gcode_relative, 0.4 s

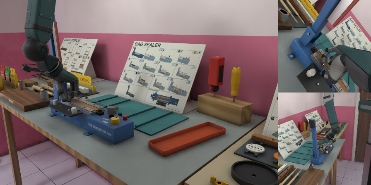R 376 -252 869, -1 -7 -100, 81 -58 3, 0, tips 10 37 106, 26 54 108, 7 44 70. Base. Camera -498 -459 1138, 96 -5 -26, -6 -100 -1

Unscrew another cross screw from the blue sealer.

G91 G1 X0.0 Y0.0 Z0.0 A0.0 B0.0 C0.0 S3.9
M100 (thumb) 10.1 -2.5 -0.7
M100 (index) -8.4 4.1 0.0
